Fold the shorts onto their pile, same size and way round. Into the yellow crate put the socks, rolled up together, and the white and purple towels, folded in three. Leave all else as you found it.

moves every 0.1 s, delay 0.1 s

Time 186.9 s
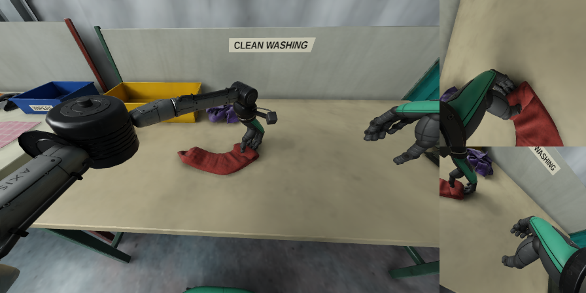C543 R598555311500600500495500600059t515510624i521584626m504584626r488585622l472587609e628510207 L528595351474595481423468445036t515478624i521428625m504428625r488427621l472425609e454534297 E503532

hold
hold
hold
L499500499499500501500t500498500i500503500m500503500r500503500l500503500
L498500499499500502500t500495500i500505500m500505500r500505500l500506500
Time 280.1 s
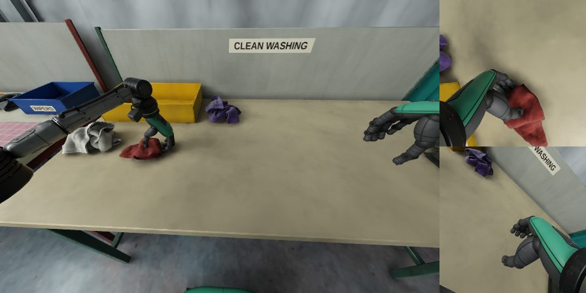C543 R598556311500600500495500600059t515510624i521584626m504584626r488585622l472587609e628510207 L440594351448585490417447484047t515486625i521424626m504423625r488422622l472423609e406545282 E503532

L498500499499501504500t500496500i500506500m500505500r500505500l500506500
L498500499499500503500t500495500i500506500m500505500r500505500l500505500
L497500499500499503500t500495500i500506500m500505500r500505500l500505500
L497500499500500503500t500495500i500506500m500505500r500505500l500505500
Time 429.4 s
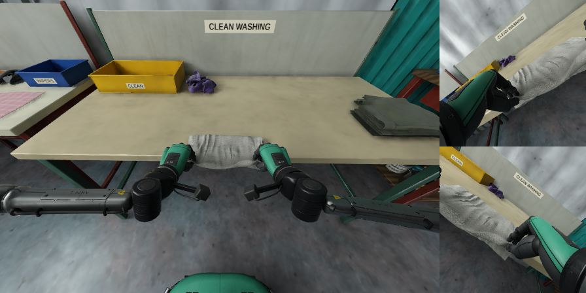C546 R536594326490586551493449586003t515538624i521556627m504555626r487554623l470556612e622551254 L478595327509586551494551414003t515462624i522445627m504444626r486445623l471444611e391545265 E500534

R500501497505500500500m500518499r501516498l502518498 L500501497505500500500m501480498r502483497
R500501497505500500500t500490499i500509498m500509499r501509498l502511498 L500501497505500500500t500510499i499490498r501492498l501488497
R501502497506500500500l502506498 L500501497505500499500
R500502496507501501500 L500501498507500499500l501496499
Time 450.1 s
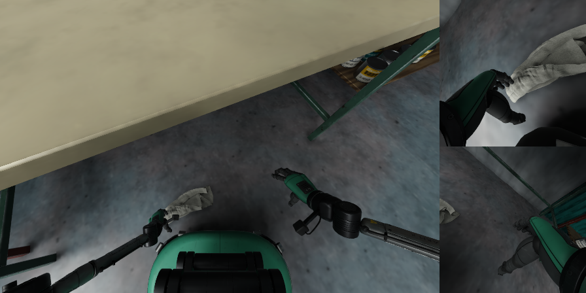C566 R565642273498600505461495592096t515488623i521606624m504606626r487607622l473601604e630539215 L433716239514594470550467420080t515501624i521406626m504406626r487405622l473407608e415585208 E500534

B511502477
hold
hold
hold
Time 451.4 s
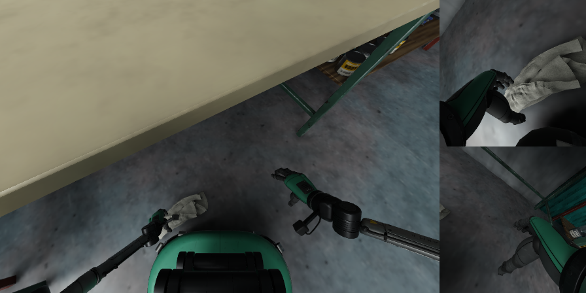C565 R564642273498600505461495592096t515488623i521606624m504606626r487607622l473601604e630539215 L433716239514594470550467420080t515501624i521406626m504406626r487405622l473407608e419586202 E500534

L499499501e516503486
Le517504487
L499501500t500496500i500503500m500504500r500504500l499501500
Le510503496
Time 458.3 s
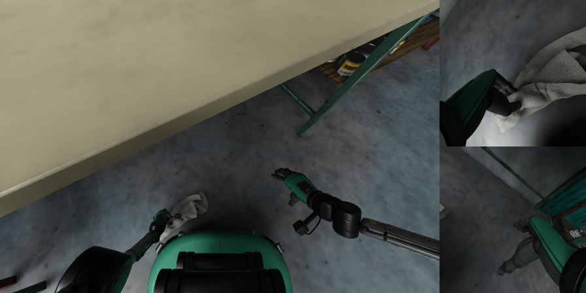C565 R565642273498600505461495592096t515488623i521606624m504606626r487607622l473601604e630539215 L432729240513595470550468420008t516473625i525451625m503449626r487453622l472412610e442593220 E500534

hold
L500500501
Li494516493
hold
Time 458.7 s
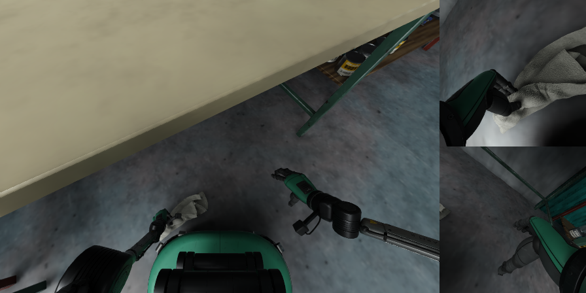C565 R565642273498600505461495592096t515488623i521606624m504606626r487607622l473601604e630539215 L432729240513595470550468420008t516473625i525451626m503450626r487453622l472412610e442593221 E500534

Lm502509496
Lt502467488
hold
L499500500
Le499501496
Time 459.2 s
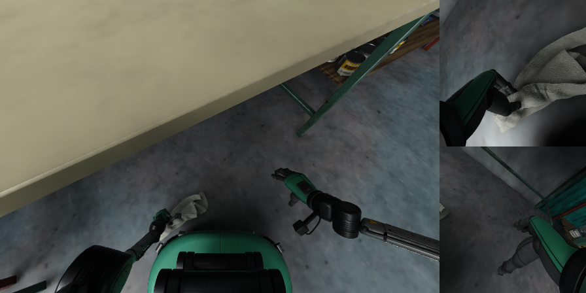C565 R565642273498600505461495592096t515488623i521606624m504606626r487607622l473601604e630539215 L432729240513595470550468420008t516473626i523451625m504450626r487453622l472412610e442593221 E500534

hold
L500500500
hold
hold
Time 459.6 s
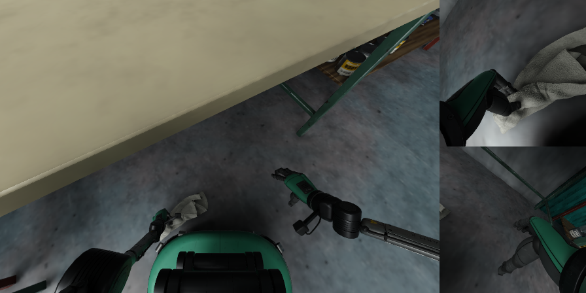C565 R565642273498600505461495592096t515488623i521606624m504606626r487607622l473601604e630539215 L432729240513595470550468420008t516473626i523451625m504450626r487453622l472412610e442593220 E500534

hold
hold
L500499501
hold
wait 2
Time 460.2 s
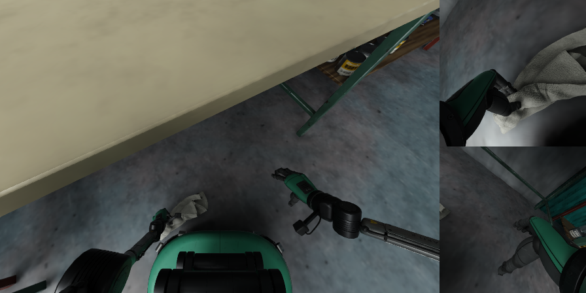C565 R565642273498600505461495592096t515488623i521606624m504606626r487607622l473601604e630539215 L432729241513595470550468420008t516473626i523451625m504450626r487453622l472412610e442593219 E500534

hold
L500500500
hold
hold
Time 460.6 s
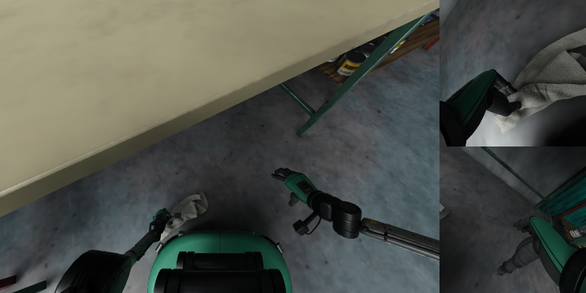C565 R565642273498600505461495592096t515488623i521606624m504606626r487607622l473601604e630539215 L432729241513595470550468420008t516473626i523451625m504450626r487453622l472412610e442593219 E500534

L501499500e500500492
L500497500e501501482
L498494499e500500474
L498491499e497499471
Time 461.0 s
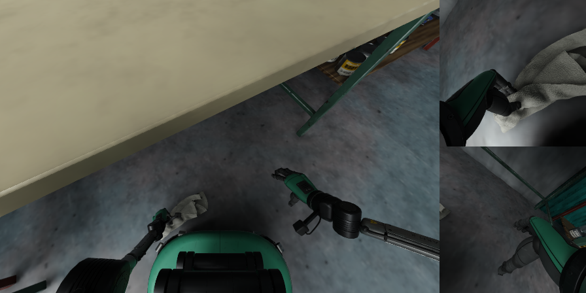C565 R565642273498600505461495592096t515488623i521606624m504606626r487607622l473601604e630539215 L432728241514595471550468420008t516473626i523451625m504450626r487453622l472412610e442593216 E500534

L499490499e494498472
L502489499e491497475
L501489499e490497478
L501489499
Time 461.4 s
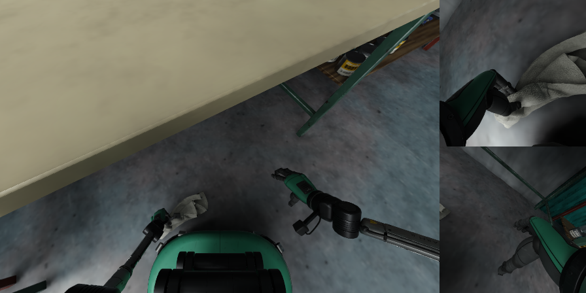C565 R565642273498600505461495592096t515488623i521606624m504606626r487607622l473601604e630539215 L432724241513595471550468419007t516473626i523451625m504450626r487453622l472412610e440593205 E500534

L501489499
L501489500
L501489499
L500489499
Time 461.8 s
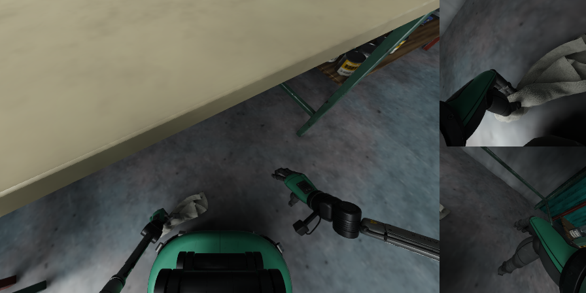C565 R565642273498600505461495592096t515488623i521606624m504606626r487607622l473601604e630539215 L432720240513595471550468419007t516473626i523451625m504450626r487453622l472412610e437591197 E500534

L500489499
L500489499
L501490499
L501491500
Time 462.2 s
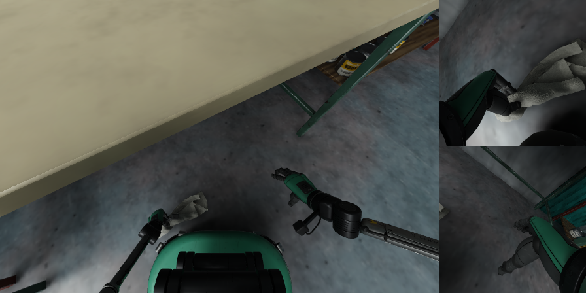C565 R565642273498600505461495592096t515488623i521606624m504606626r487607622l473601604e630539215 L432715240513595471550468419007t516473626i523451625m504450626r487453622l472412610e435589192 E500534

L501493500
L500494500
hold
hold
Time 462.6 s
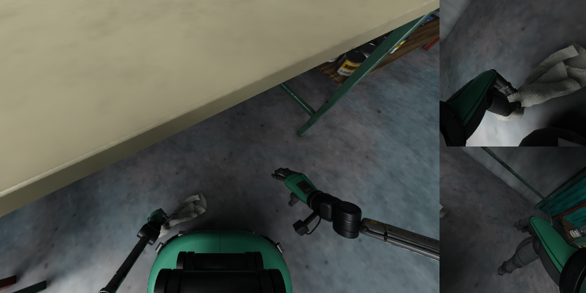C565 R565642273498600505461495592096t515488623i521606624m504606626r487607622l473601604e630539215 L433713240513595471550468419007t516473626i523451625m504450626r487453622l472412610e433588189 E500534

hold
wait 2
B497498500
B488493500
B477486500
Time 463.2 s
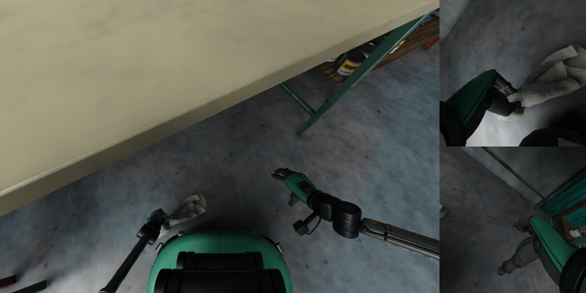C566 R565642272498600504461495592096t515488623i521606624m504606626r487607622l473601604e630539215 L433713240513595470550468419007t516473626i523451625m504450626r487453622l472412610e433587189 E500534

B465478499
B457473499
B450469500
B447467500
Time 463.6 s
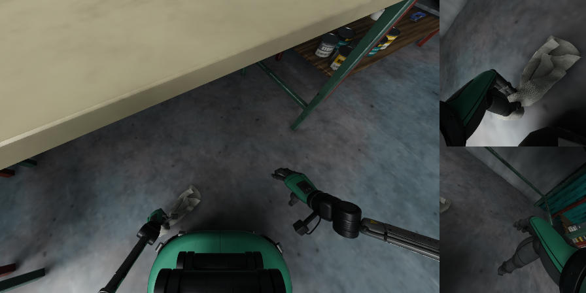C566 R564642273498600505461495592096t515488623i521606624m504606626r487607622l473601604e629539217 L432713240513595471550468419007t516473626i523451625m504450626r487453622l472412610e432588191 E500534

B446466500
B449468499
B454471499
B462476499
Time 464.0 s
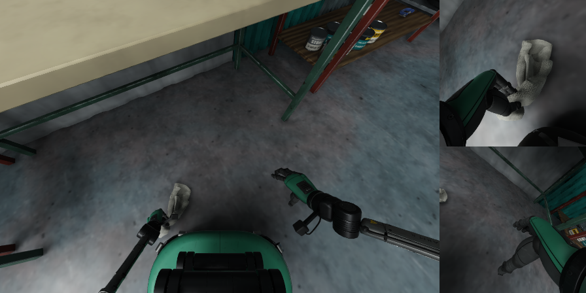C565 R564642273498600505461495592096t515488623i521606624m504606626r487607622l473601604e628539218 L432713240513595471550468419007t516473626i523451625m504450626r487453622l472412610e432588191 E500534

B471483500
B483490500
L500501500499500499500
hold
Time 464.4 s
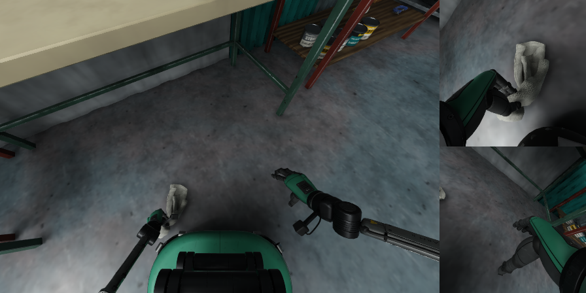C565 R564642273498600505461495592096t515488623i521606624m504606626r487607622l473601604e630540216 L432713241513595471550468419007t516473626i523451625m504450626r487453622l472412610e433588190 E500534

hold
L500499500
hold
hold
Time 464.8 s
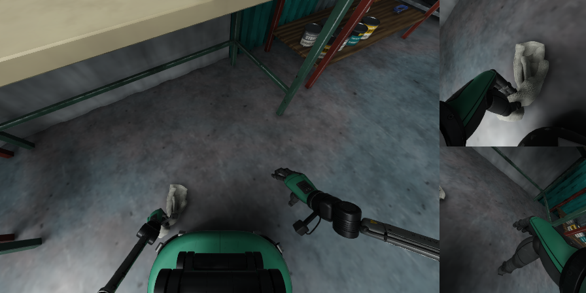C565 R564642273498600505461495592096t515488623i521606624m504606626r487607622l473601604e630539215 L433713240514594470550467420007t516473626i523451625m504450626r487453622l472412610e433588189 E500534

hold
hold
L500495502500501500500
L501490505501502500500
L502483508501504500500
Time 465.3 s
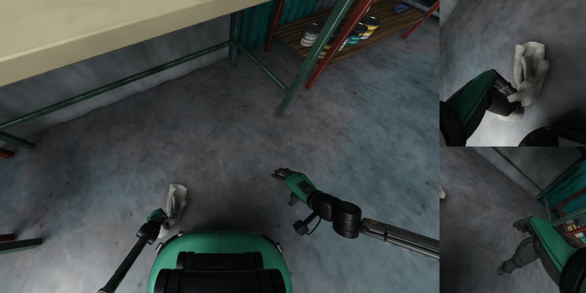C565 R565642273498600505461495592096t515488623i521606624m504606626r487607622l473601604e630539215 L432711240513595470549468419007t516473626i523451625m504450626r487453622l472412610e433587189 E500534

L504478510502505499500
L504474512502506499500
L504471514502506500500
L503470515502507500500
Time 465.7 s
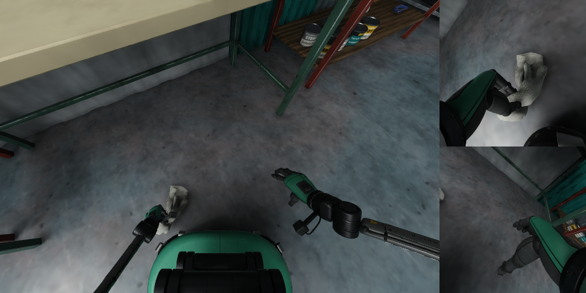C565 R565642273498600505461495592096t515488623i521606624m504606626r487607622l473601604e630539215 L434702245511595472543470415007t517473626i523451625m504450626r487453622l472412610e428584185 E500534

L504470514502507499500
L504470515503507499500
L504470515503506500500
L504470514503506500500
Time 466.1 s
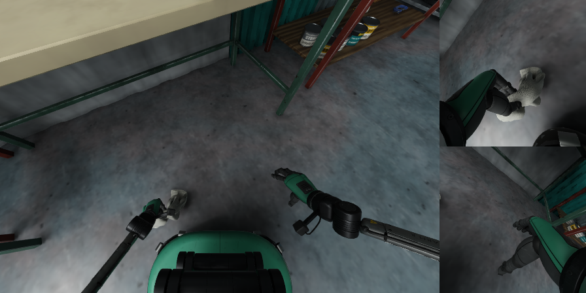C565 R565642273498600505461495592096t515488623i521606624m504606626r487607622l473601604e630539215 L435690252509596475535473410007t517472626i523450625m504450626r487453622l472412610e422581181 E500534

L504470514503507500500t501467488e481490500
L504470514503507500500
L504471514503507500500m501510495
L504471514504507500500
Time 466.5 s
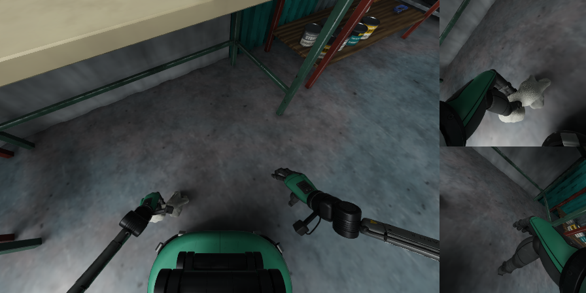C565 R565642273498600505461495592096t515488623i521606624m504606626r487607622l473601604e630539215 L437678257506597478527477406007t518472626i523450626m504450627r487453622l472412610e415577180 E500534

L504470515504507500500
L505470514504507500500
L504470514505507500500
L504470513505507500500
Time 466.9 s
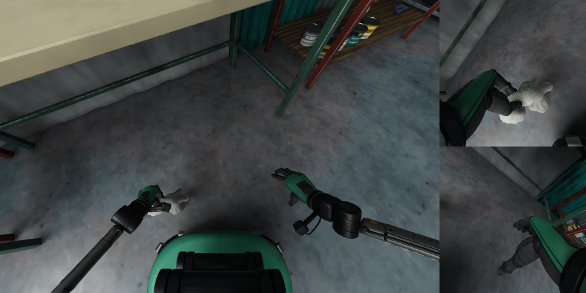C565 R565642273498600505461495592096t515488623i521606624m504606626r487607622l473601604e630539215 L438666264504598483517482403007t519472626i523450626m504450627r487453622l472412610e410573181 E500534

L504470514504507500500
L505470514504506500500
L505470514504507500500
L505471513504507500500e485490508
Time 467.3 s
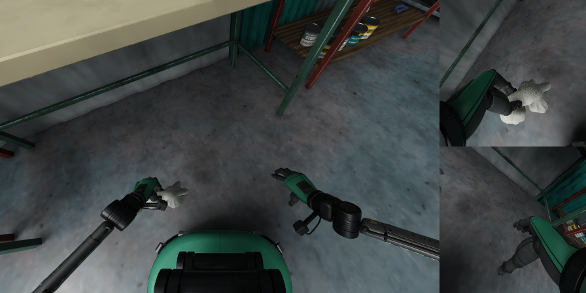C565 R565642273498600505461495592096t515488623i521606624m504606626r487607622l473601604e630539215 L440654270503599489508488401007t519471626i523449626m504450627r487453622l472412610e404569182 E500534

L504470514505507501500e485490509
L504470514505507501500e486490508
L505471513504507500500e487491509
L505473512504506500500e488491509
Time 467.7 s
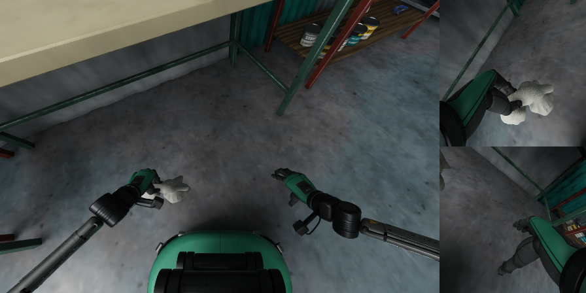C565 R565642273498600505461495592096t515488623i521606624m504606626r487607622l473601604e630539215 L442642276500600495498495400007t520471625i523449626m504450627r487453622l472412610e399566185 E500534

L504475511504505500500
L503480509503504500500
L502486506502504500500
L502493503
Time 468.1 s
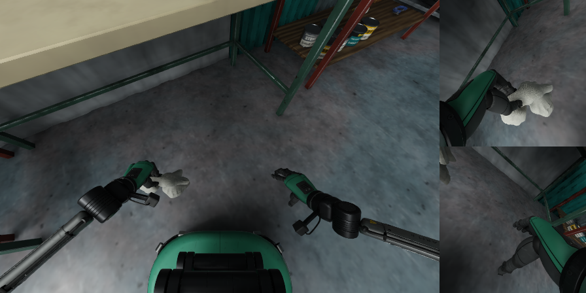C565 R565642273498600505461495592096t515488623i521606624m504606626r487607622l473601604e630540215 L443633280500600499492499400006t520471625i523449626m504450627r487453622l472412610e394563188 E500534

L500497501
L500499500
hold
L500499500
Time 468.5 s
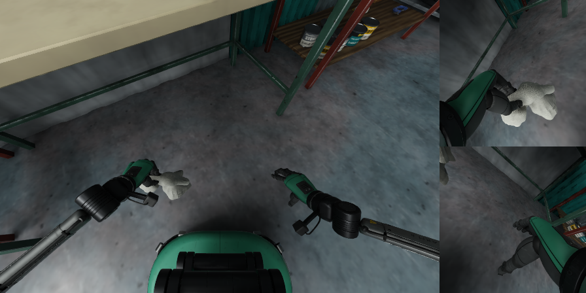C565 R565642273498600505461495592096t515488623i521606624m504606626r487607622l473601604e630540215 L444632281500600500490500400006t520471625i523449626m504450627r487453622l472412610e393562189 E500534

R500496501 L500495501501500500500e503500497
R500489501501500500500e499493494 L500489501e506497494
R500482502e498488489 L500482501501500500500e509491492
R500477500501500500500e496484486 L500476501501500500500e509485492
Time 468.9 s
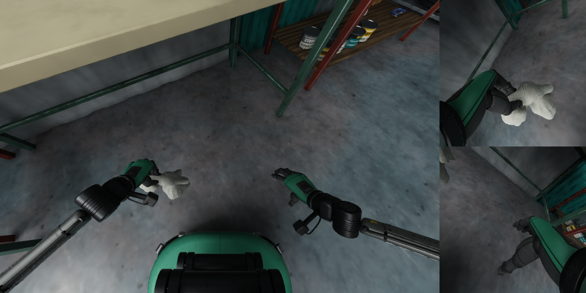C565 R564642274498600505461494592096t515488623i521606624m504606626r487607622l473601604e630541215 L444632282500600500490500400006t520471625i523449626m504450627r487453622l472412610e394564189 E500534

R500473501e496481486 L500472501e509482493
R500470500e497477486 L500469500501500500500e507480493
R500473500500500500500e497479488 L500473500e506480494
R500476500e496482489 L500476500e506480496
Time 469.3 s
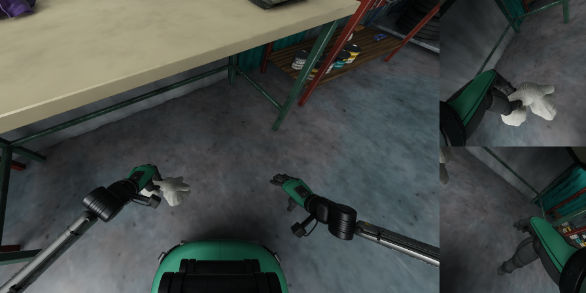C560 R564645282498600506461494592096t515488623i521606624m504606626r487607622l473601604e629548217 L444635290500600502491502400006t520471625i523449626m504450627r487453622l472412610e398573193 E500534

R500478499e495483489 L500478500e506480497
R500478499e495482489 L500477500e506479497
R500478499e495482490 L500478499e506479497
R500478500e495482491 L500478500e506479497
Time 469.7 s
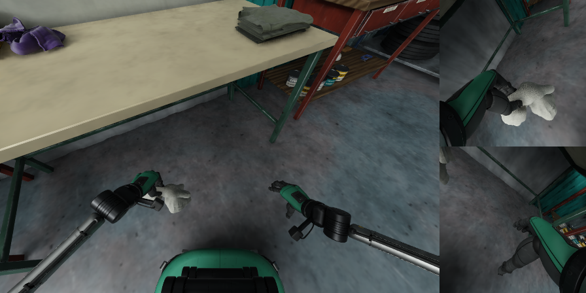C556 R564651288498600506461493592096t515488623i521606624m504606626r487607622l473601604e627555219 L444641296500600502491502400006t520471625i523449626m504450627r487453622l472412610e400579198 E500534

R500478500e495482491 L500478499e505479497
R500479499e495482492 L500478500e505479497
R500478499e496482492 L500478499e505479497
R500479499e495482492 L500479499e505480498
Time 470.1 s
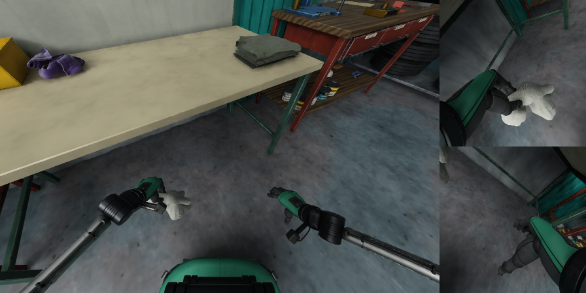C552 R564656294498600506461494592096t515488623i521606624m504606626r487607622l473601604e625561221 L443645302500600502491502400006t520471625i523449626m504450627r487453622l472412610e402584203 E500534

R500480499e495483493 L501481499e505480498
R500481499499500500500e495483493 L500481499499501500500e506481498
R500480499e495483493 L500480499e506481498
R500483499e494485493 L500482499e506481498
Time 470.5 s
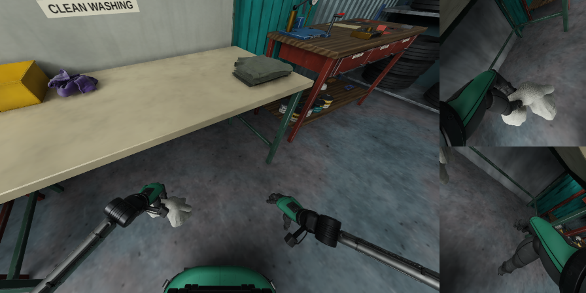C548 R564660300498600505461494592096t515488623i521606624m504606626r487607622l473601604e624567224 L443650308500600501490501400006t520471625i523449626m504450627r487453622l472412610e404588207 E500534

R500488498e492488493 L500488499e508482498
R499494498499500500500e493495494 L500494499e507490498
R500499499e496500496 L500499499499500500500
hold
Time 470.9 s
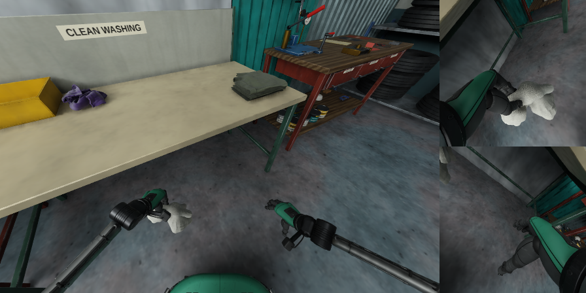C546 R564665303498600505461495592096t515488623i521606624m504606626r487607622l473601604e621571226 L443655312500600500490500401006t520471625i523449626m504450627r487453622l472412610e407591211 E500534

hold
hold
hold
B500500503
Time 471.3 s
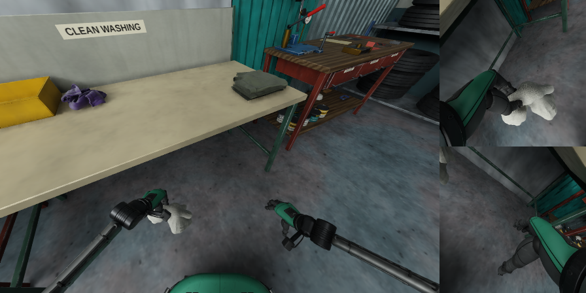C546 R564665303498600504461495592096t515488623i521606624m504606626r487607622l473601604e621571225 L444655311500600500490500400006t520471625i523449626m504450627r487453622l472412610e407591211 E500534

B500501512
B499503526
B498505541
B498507554
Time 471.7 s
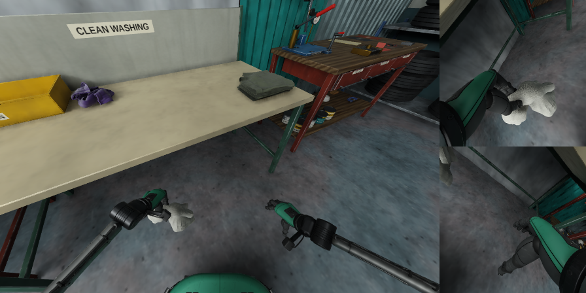C546 R564665303498600504461495592096t515488623i521606624m504606626r487607622l473601604e621571223 L443655311500600499490499400006t520471625i523449626m504450627r487453622l472412610e407591212 E500534

B498508564
B497509572
B496509577
B496509579
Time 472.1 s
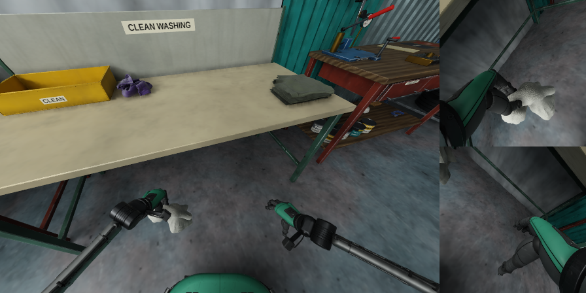C546 R564665303498600504461495592096t515488623i521606624m504606626r487607622l473601604e621571221 L443655311500600499490499400007t519471625i523449626m504450627r487453622l472412610e408591213 E500534

B497509577
B497509572
B498508564
B498506554
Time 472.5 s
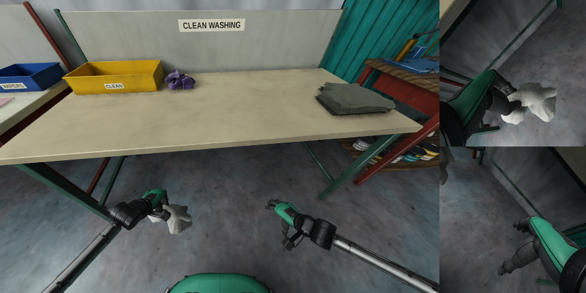C546 R564665303498600504461495592096t515488623i521606624m504606626r487607622l473601604e622571222 L444655311500600500490500401007t517471625i523449626m504450627r487453622l472412610e408591213 E500534

R500499499 Lt501468488 B499505541
B499503527
hold
hold
